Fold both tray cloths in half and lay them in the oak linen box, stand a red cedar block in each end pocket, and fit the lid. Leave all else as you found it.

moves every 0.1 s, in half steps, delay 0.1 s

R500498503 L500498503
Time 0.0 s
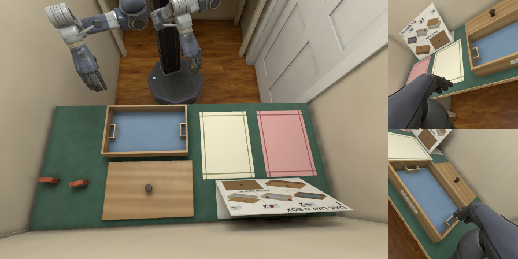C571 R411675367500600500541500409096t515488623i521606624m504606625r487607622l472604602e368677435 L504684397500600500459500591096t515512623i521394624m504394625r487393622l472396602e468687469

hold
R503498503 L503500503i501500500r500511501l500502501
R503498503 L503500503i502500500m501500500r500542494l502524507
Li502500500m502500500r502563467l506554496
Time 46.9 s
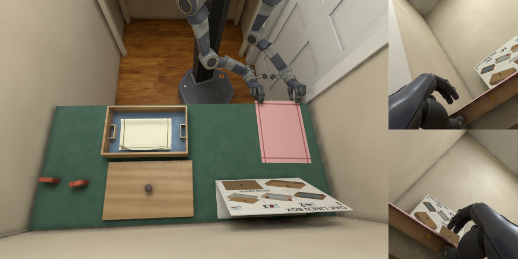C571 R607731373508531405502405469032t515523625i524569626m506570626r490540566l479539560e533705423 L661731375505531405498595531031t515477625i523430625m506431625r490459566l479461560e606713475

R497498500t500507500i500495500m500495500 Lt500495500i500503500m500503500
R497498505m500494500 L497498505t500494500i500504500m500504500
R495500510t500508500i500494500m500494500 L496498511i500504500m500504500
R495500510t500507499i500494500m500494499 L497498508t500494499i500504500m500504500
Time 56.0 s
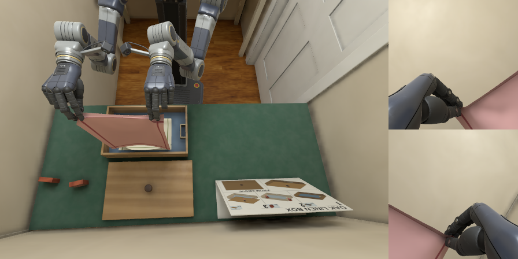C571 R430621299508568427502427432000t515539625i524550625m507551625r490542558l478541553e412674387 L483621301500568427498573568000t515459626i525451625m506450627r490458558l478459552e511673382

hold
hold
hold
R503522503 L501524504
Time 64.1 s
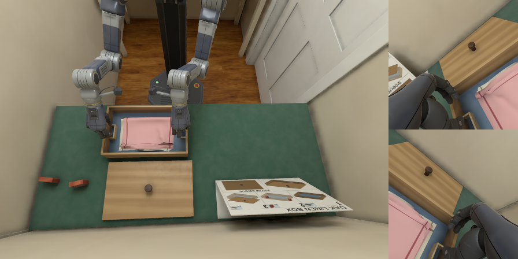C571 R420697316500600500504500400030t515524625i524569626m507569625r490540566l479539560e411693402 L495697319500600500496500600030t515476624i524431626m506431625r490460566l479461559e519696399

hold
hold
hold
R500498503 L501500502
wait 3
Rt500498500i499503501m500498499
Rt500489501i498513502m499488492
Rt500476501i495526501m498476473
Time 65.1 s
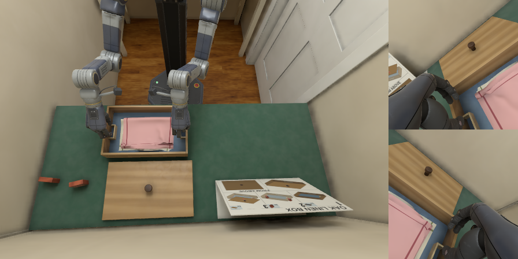C571 R420697316500600500504500400031t515523625i523571626m507568624r490540566l479539560e411693402 L495697318500600500496500600030t515476624i524431626m506431625r490460566l479461559e519696399

Rt501472500i494527499m499478460
Rt500475497i494523496m500488465
Rt500485497m500497478
Rm501498492
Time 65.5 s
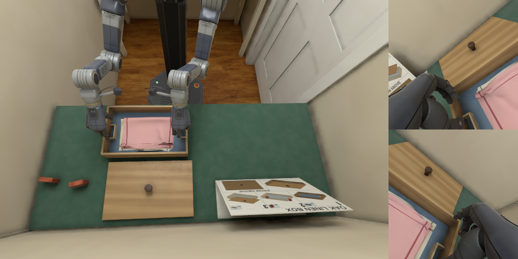C571 R420697316500600500504500400065t515493624i517603625m505544582r490540566l479539560e411693402 L495697318500600500496500600030t515476624i524431626m506431625r490460566l479461559e519696399

Rm501500495
Ri499500500m501501497
B502496505
Rm500500499 B505485516
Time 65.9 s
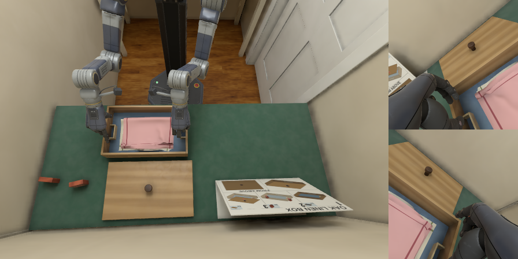C571 R420697316500600500504500400071t515488623i515606624m506544575r490540566l479539560e411693402 L495697318500600500496500600030t515476624i524431626m506431625r490460566l479461559e519696399

B510472529
B515461541
B519453551
B522448557
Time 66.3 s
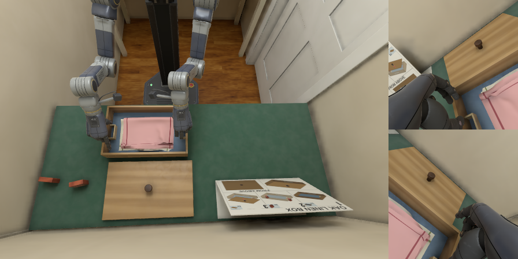C571 R422696306500600500514500401071t515488623i515606624m506543574r490540566l479539560e405693393 L497697316499600500486500599030t515476624i524431626m506431625r490460566l479461559e514695399

B523445560
B523446559
B521451555
B517458547
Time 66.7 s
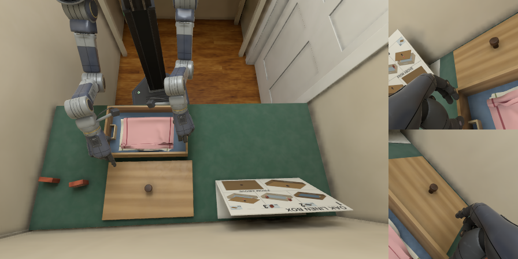C571 R428697288500600500532500405071t515488623i515606624m506543574r490540566l479539560e396693371 L499697312500600500468500595030t515476624i524431626m506431625r490460566l479461559e502695396

B513467537
B508478524
B504491510
hold
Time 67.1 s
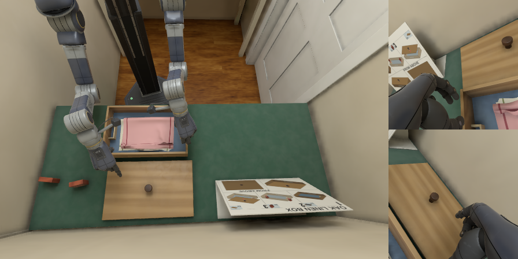C571 R433697279500600500541500409071t515488623i515606624m506543574r490540566l479539560e392693356 L502697310500600500459500591030t515476624i524431626m506431625r490460566l479461559e494696394

hold
hold
hold
hold
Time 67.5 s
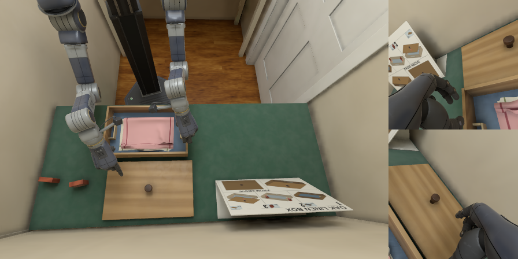C571 R434697280500600500541500409071t515488623i515606624m506543574r490540566l479539560e393693356 L502697310500600500459500591030t515476624i524431626m506431625r490460566l479461559e494696394

hold
hold
hold
R490498501499508498500t500507501i500493501 L519496515
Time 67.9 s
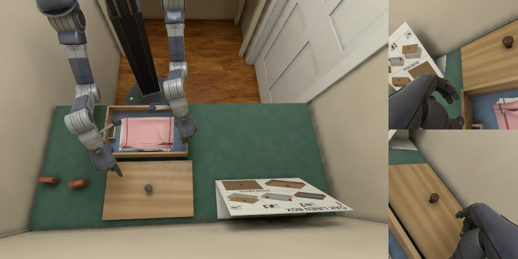C571 R433697279500600500541500409071t515488623i515606624m506543574r490540566l479539560e392693356 L502697310500600500459500591030t515476624i524431626m506431625r490460566l479461559e494695394

R475500498497518497500t500506502i500493502 L536494529500502500500
R462502496497526497500t500510502i500490502m500500499r500500499l500500499 L555492542
R455502494496532495500t500504500i500496500m500501500r500500501l501500500 L569490551500504500500
R452500494496534495500t500503500i500496500m500500501r500500501 L576490556
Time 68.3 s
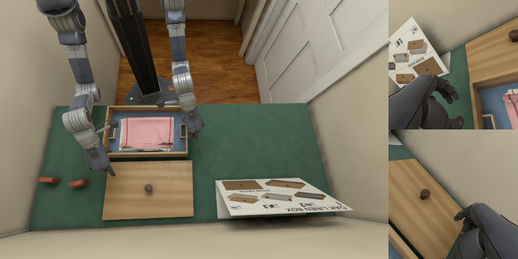C571 R427697278502600498527498404058t515496625i515596626m506543574r490540565l479539559e391694358 L511696317500600500460500592030t515476624i524431626m506431625r490460566l479461559e497697396

R451500492496534495500t500501499m500500501r500500501 L577490558500504500500
R451502492496536495500t500505501i500494501m500500499r500500499 L577488558
R451502492496536495500t500514501i500486501m500500497r500500497l500500498 L578488556500504500500
R451502492496534495500t500502500i500498500m500500499r500500499l499500500 L578490556
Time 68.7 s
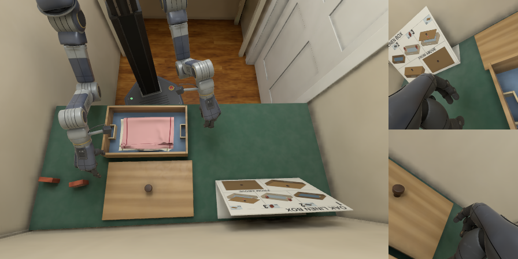C571 R416698276505600494499494400052t515501625i515591626m506544574r490540566l479539560e390697361 L528693329500600500463500593030t515476624i524431626m506431625r490460566l479461559e502700401

R451502492496534495500t500506500i500495500m500500499r500500499l500500499 L577490558500504500500
R449502494496536495500t500492499i500509499m500500502r500500502l500500501 L577488558
R449502494496536495500t500494499i500507499r500500501 L577488558500502500500
R451502492495534494500 L574488555502504499500
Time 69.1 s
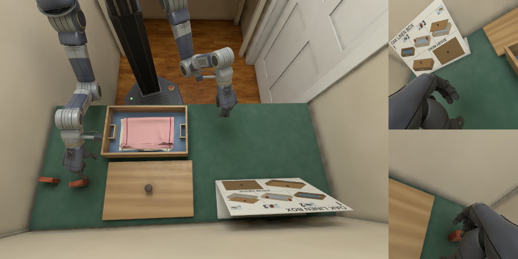C571 R405698273507599489472492404048t515503625i515589626m506544574r490540566l479539559e390698362 L546691342500600499465501594030t515476624i524431626m506431625r490460566l479461559e509700404

R451502492498534494500 L567490550
R449502494498536494500 L554492541500502500500
R449502494496536495500 L536494529
R451502492496534495500 L519496515
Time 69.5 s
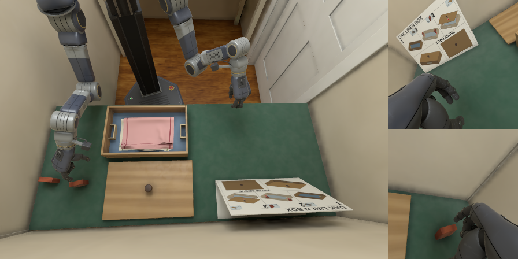C571 R394699271508599485447491416055t515499624i515594625m506544574r490540566l479539559e389698362 L560689352500600500467500595030t515476624i524431626m506431625r490460566l479461559e516698406

R450502491496534495500
R450502491496536495500
R451502492496536495500
R452502494496534495500
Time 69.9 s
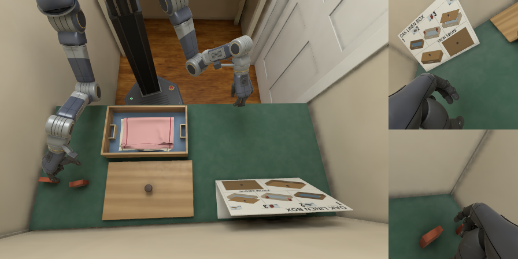C571 R383700269507598480426492433055t515499624i515594625m506544574r490540566l479539559e389697361 L561689353500600500467500595030t515476624i524431626m506431625r490460566l479461559e517697406

R451502492496534495500
R451500492495536494500
R451502492496536495500
R451502492496536495500
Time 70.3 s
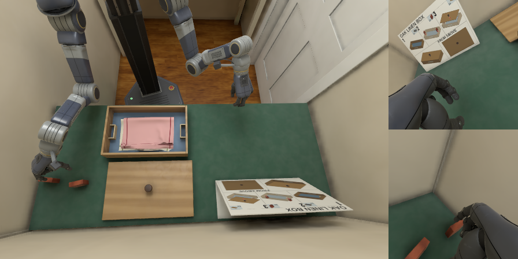C571 R372700266505597475410493456055t515499624i515594625m506544574r490540566l479539559e389695358 L561689353500600500467500595030t515476624i524431626m506431625r490460566l479461559e517697406

R449502494496536495500
R449502494496534495500
R452502494496534495500
R454500493496534495500
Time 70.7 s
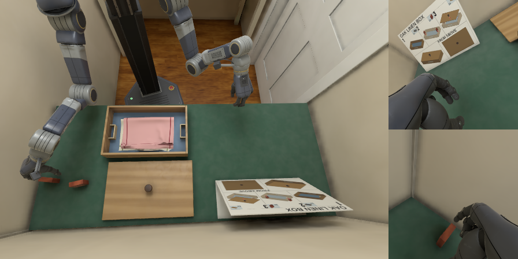C571 R361701264501596472402496482055t515499624i515594625m506544574r490540566l479539559e388691354 L561689353500600500467500595030t515476624i524431626m506431625r490460566l479461559e517697406

R457500493496532495500
R465500496496526495500
R475500498497518497500
R489500499
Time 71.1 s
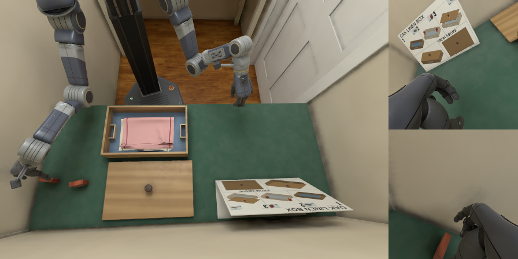C571 R352702262498595469400500504055t515499624i515594625m506544574r490540566l479539559e387686349 L561689353500600500467500595030t515476624i524431626m506431625r490460566l479461559e517697406

R497498500500502500500
R500498503
hold
R500502503
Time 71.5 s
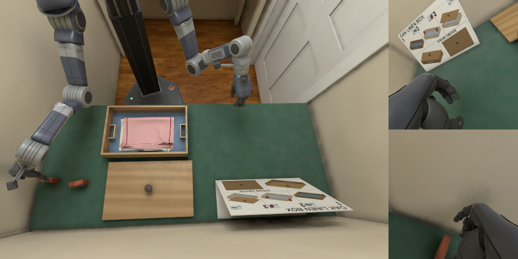C571 R351702262498595469400500507055t515499624i515594625m506544574r490540566l479539559e386685348 L561689353500600500467500595030t515476624i524431626m506431625r490460566l479461559e517697406

R501516502
R500534503500502500500
R500548503
R501554504500502500500e493514514
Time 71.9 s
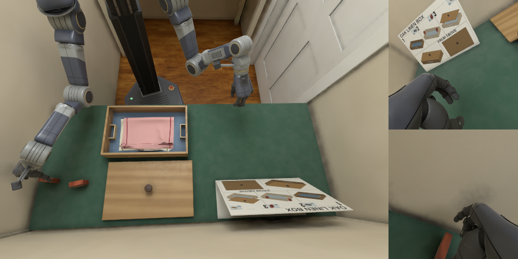C571 R351707262497595469400500507055t515499624i515594625m506544574r490540566l479539559e387686349 L561689353500600500467500595030t515476624i524431626m506431625r490460566l479461559e517697406

R501548504
R498538504
R500532503
R500528503
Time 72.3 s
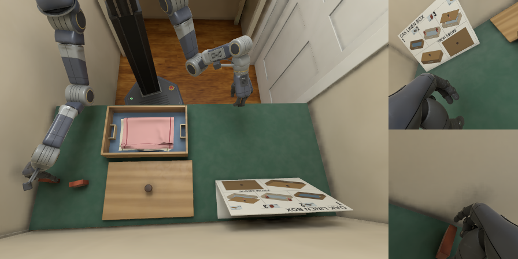C571 R351717262497595469400500508055t515499624i515594625m506544574r490540566l479539559e386689352 L561689353500600500467500595030t515476624i524431626m506431625r490460566l479461559e517697406

R500516503
hold
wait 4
R500496500
hold
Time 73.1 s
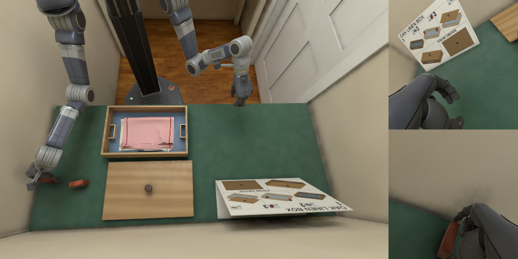C571 R351720262497595470400500508055t515499624i515594625m506544574r490540566l479539559e386690353 L561689353500600500467500595030t515476624i524431626m506431625r490460566l479461559e517697406

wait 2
R500500503t500509500i500491500
R500502503t500512500i500488500
Rt500512500i500488500
Rt500511500i500489500
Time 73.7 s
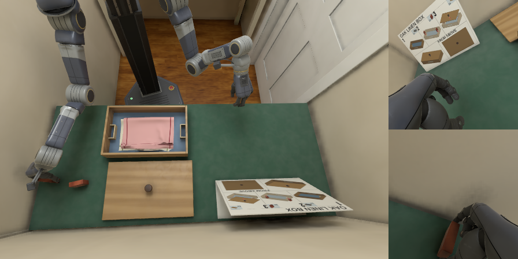C571 R352720262497595469400500508044t515506624i515586625m506544574r490540566l479539559e386690353 L561689353500600500467500595030t515476624i524431626m506431625r490460566l479461559e517697406

Rt500499500i500499500
Rt500506500i501493500m500500499r500500499
Rt501515498i502485498m500500497r500500497l500500497
Rt501522497i502478497l501500497
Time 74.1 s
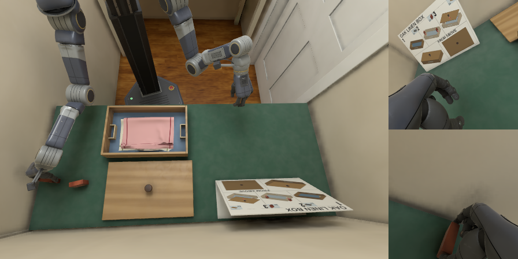C571 R351721262497595470400500508037t515510625i515582626m506544574r490540565l479539559e386690353 L561689353500600500467500595030t515476624i524431626m506431625r490460566l479461559e517697406

Rm500500497r500500497
R500494503t502523497i502477496m500500497r500500497l501501498
R500474503m500500497l501501498
R498450501m500500497r500500497l500500498
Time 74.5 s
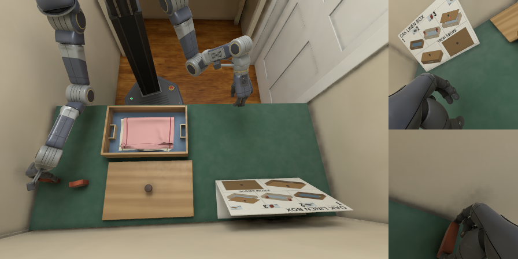C571 R352720262497595470400500508036t515511624i515581625m506544570r490540561l479540556e386690353 L561689353500600500467500595030t515476624i524431626m506431625r490460566l479461559e517697406

R500426500m500500497r500500497l500500498
R503412503
R507406505m500500497r500501498l500501498
R518414508500496500500
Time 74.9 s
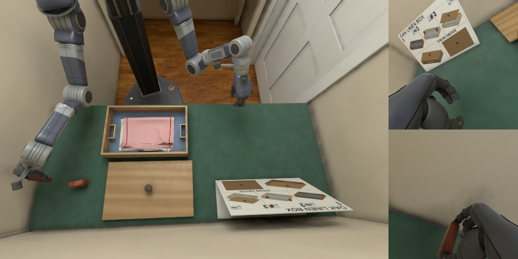C571 R352703262497595469400500508036t515511625i516581625m506544567r490540559l479540553e386686349 L561689353500600500467500595030t515476624i524431626m506431625r490460566l479461559e517697406

R548444522498484501500m500500497r499501498l500501498
R578474535497474500500
R591492540497468500500
R595498539497468500500m500501499r500502499l500501499
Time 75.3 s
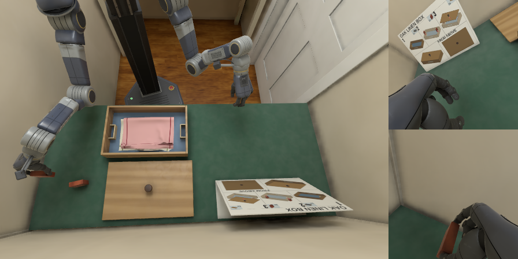C571 R365693268502595468400500494036t516511625i516581625m506544563r490541557l478541551e389687350 L561689353500600500467500595030t515476624i524431626m506431625r490460566l479461559e517697406

R595500539497468500500
R594500540497468500500
R594500540497468500500
R592500539497468500500
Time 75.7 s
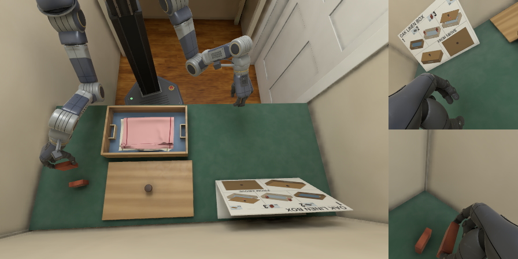C571 R386693276510594467405499469036t516511625i516581625m506545563r490543556l478542550e394695359 L561689353500600500467500595030t515476624i524431626m506431625r490460566l479461559e517697406

R592500539497468500500
R592500539497468500500e508516525
R592500539498468501500
R592500539498470501500
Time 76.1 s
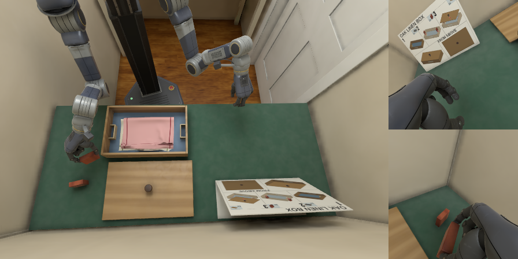C571 R407693285517593468415497447036t516511625i516581625m506545563r490543556l478542550e397700366 L561689353500600500467500595030t515476624i524431626m506431625r490460566l479461559e517697406

R594498538497468500500
R594498538496468498500
R592500539497468500500
R591500537497468500500
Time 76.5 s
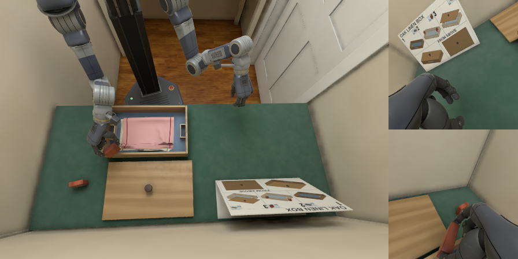C571 R431693295525593471433495426036t516511625i516581625m506545563r490543556l478542550e401703372 L561689353500600500467500595030t515476624i524431626m506431625r490460566l479461559e517697406

R591498537497468500500
R592498539497468500500
R592500539497468500500
R594500538497468500500
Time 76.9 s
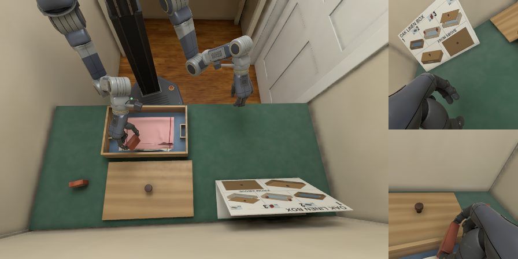C571 R450693302530592475450493414036t516511625i516581625m506545563r490543556l478542550e404703373 L561689353500600500467500595030t515476624i524431626m506431625r490460566l479461559e517697406

R593498536497468500500e516494494
R591498537497468500500e516492491
R591498537496468498500
R592500539497468500500
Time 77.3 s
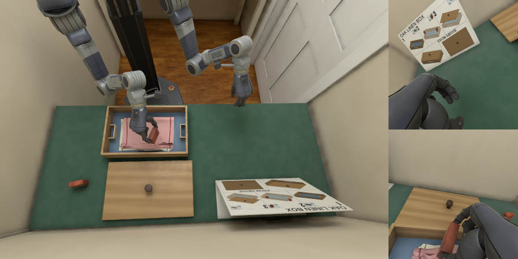C571 R471693310535592481473491404036t516511625i516581625m506545563r490543556l478542550e408702373 L561689353500600500467500595030t515476624i524431626m506431625r490460566l479461559e517697406

R592498539497468500500
R590500536497470500500
R576510532497474500500
R559524528497480500500
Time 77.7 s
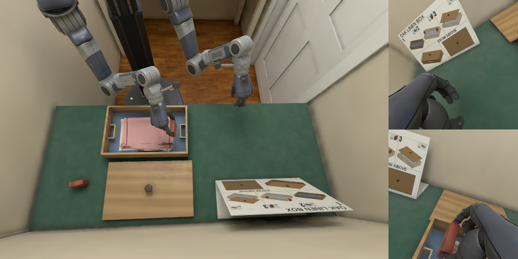C571 R492694319538592488496489401036t516511625i516581625m506545563r490543556l478542550e414699372 L561689353500600500467500595030t515476624i524431626m506431625r490460566l479461559e517697406

R536540519499490498500
R516550515500496497500
R506550510
R502540506
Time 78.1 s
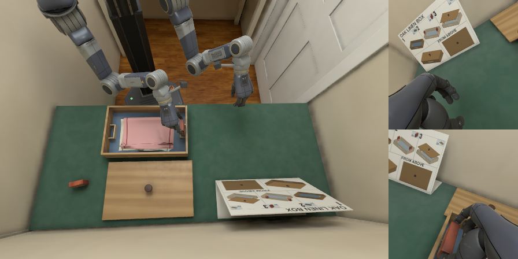C571 R500703323539592490503488401036t516511625i516581625m506545563r490543556l478542550e415700374 L561689353500600500467500595030t515476624i524431626m506431625r490460566l479461559e517697406

R500522506
R497506503
hold
R497498500
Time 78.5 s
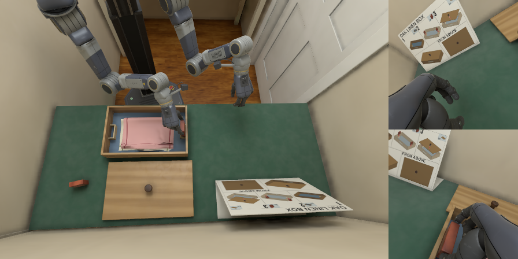C571 R500708324539591490503488401036t516511625i516581625m506545563r490543556l478542550e413702377 L561689353500600500467500595030t515476624i524431626m506431625r490460566l479461559e517697406

hold
R498500501499500498500
R497502503499500496500
R496502501499500493500
R497500500499500493500
